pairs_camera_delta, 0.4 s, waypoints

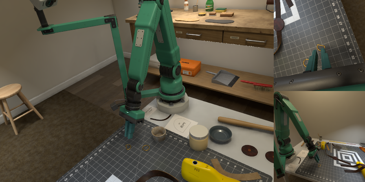R -35 188 885, -13 96 23, -66 -26 71, 12. Camera 685, -14 -84 -53

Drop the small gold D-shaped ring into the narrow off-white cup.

position x=+2 y=+53 z=+7 rotation rx=-2.1 ry=-1.8 rz=+0.6
